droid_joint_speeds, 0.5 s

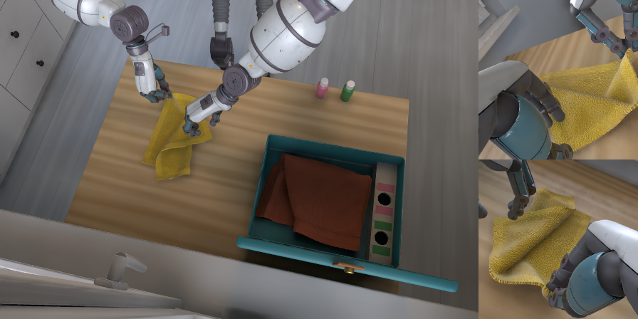R joints 81 75 -74 134 44 -62 84, 549 -252 813, -11 27 -95, 97 -19 -17, 0, tips 20 49 154, 31 63 155, 8 58 153. L joints 141 12 -141 103 47 -4 63, 671 -116 817, 2 -5 -100, -36 93 -5, 35, tips 22 -31 153, 30 -86 155, 6 -87 154. Torso joints 409. Camera 1217 38 1873, -37 -4 -93, 0 100 -4

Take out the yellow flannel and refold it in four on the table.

[0.00, 0.00, 0.00, 0.00, 0.00, 0.00, 0.00, 1.00, 0.000, 0.000, 0.000, 0.000, 0.000, 0.000, 0.000, 0.000, 0.000, -0.13, 0.03, 0.06, -0.03, -0.05, -0.08, -0.02, 0.71, 0.000, 0.005, 0.000, 0.000, -0.003, -0.001, 0.000, 0.002, 0.000, 0.000]
